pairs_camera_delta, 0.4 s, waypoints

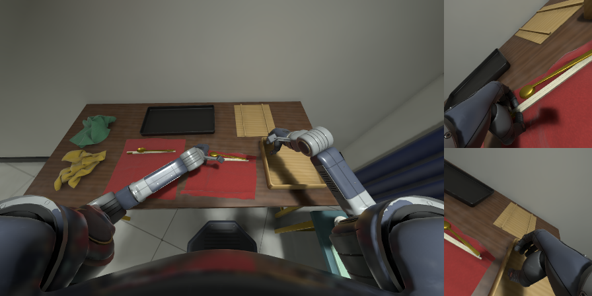R 212 -4 645, -15 53 83, 1 -84 54, 39, tips 15 20 125, 21 74 125, 4 74 125, -13 75 122, -27 76 110. L -84 57 766, 0 54 84, -8 84 -54, 3, tips 18 -33 107, 18 -58 109, 6 -43 69, -10 -40 61, -21 -40 55. Base. Head 0 57. Camera 673, 0 -54 -84

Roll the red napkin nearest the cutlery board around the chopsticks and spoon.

R: position x=+0 y=+0 z=+0 grip=+1 thumb thumb_x=+0 thumb_y=+0 thumb_z=+0 index index_x=+0 index_y=-1 index_z=+0 middle middle_x=+0 middle_y=-1 middle_z=+0 ring ring_x=+0 ring_y=+0 ring_z=+0 little little_x=+0 little_y=+0 little_z=+0 | L: position x=-1 y=-1 z=-1 grip=-3 thumb thumb_x=+0 thumb_y=-5 thumb_z=-2 index index_x=+1 index_y=+6 index_z=-3 middle middle_x=+0 middle_y=+0 middle_z=-5 ring ring_x=+0 ring_y=-1 ring_z=-4 little little_x=+0 little_y=-1 little_z=-3 | base forward=+0 left=+0 turn_left=+0.0
